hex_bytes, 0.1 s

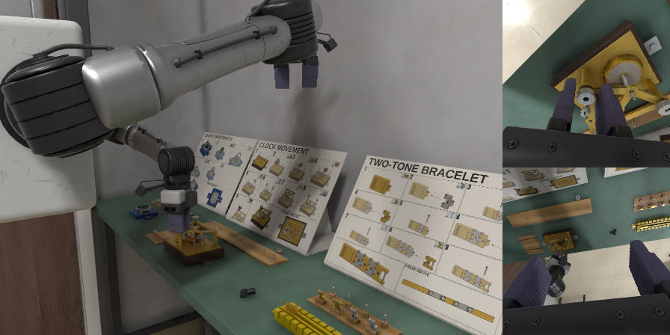R 109 -27 1021, 0 100 0, 54 0 -84, 94. L -194 335 1031, 0 100 0, 29 0 96, 26. Base. Camera 424, 0 17 98, 100 2 0

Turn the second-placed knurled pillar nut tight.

8008008008008008000008037FE8018037FF532B8D800800800
